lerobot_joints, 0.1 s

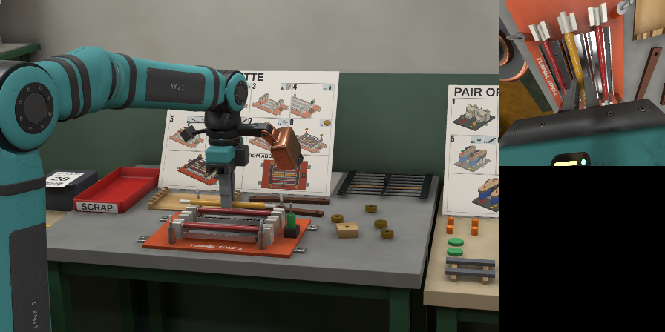R joints -3 0 104 0 76 75, 650 32 74, 0 0 -100, 95 31 0, 11. Camera -598 -880 598, 79 54 -28, 55 -83 -4
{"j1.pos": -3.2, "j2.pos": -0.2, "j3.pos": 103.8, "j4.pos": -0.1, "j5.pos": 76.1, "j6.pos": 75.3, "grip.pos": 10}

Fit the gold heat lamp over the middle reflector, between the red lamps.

{"j1.pos": -3.2, "j2.pos": -0.2, "j3.pos": 104.1, "j4.pos": -0.1, "j5.pos": 75.7, "j6.pos": 75.3, "grip.pos": 8}
